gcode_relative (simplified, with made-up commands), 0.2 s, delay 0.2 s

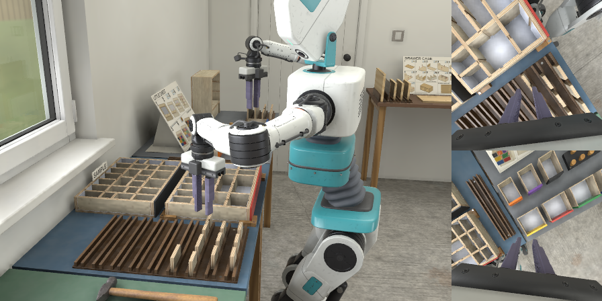R 400 -379 239, 0 0 -100, -45 -89 0, 30. L 332 323 80, 0 0 -100, -96 28 0, 30. Base. Camera -151 1438 666, 33 -89 -32, -94 -35 0

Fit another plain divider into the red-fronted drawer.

T2 G91 G1 X0.1 Y47.4 Z0.3 A-0.5 B-0.1 C6.7 S29.9
